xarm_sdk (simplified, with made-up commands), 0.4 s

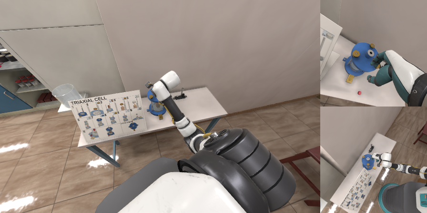R 453 -353 222, 0 0 -100, 89 -46 0, 35, tips 15 22 125, 24 71 125, 6 72 125, -10 40 66, -21 39 59. Base. Head -35 50. Camera 57 -49 714, 52 -37 -77, -58 -81 0
arm.set_servo_cartesian([452.9, -353.5, 222.2, -180.0, 0.2, 62.7])
arm.set_gripper_position(308)
arm.move_thumb(14.8, 22.1, 124.7)
arm.move_index(23.7, 71.4, 125.1)
arm.move_middle(6.5, 72.3, 125.2)
arm.move_ring(-9.7, 40.0, 66.1)
arm.move_little(-21.3, 39.1, 59.3)
base.move(0.0, 0.0, 0.0)
head.move(-35.4, 49.8)

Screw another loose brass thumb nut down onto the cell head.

arm.set_servo_cartesian([444.4, -335.3, 222.1, -180.0, 0.0, 81.8])
arm.set_gripper_position(312)
arm.move_thumb(14.5, 21.4, 124.8)
arm.move_index(23.6, 71.4, 125.1)
arm.move_middle(6.4, 72.9, 125.4)
arm.move_ring(-9.8, 40.1, 65.8)
arm.move_little(-20.9, 39.1, 59.0)
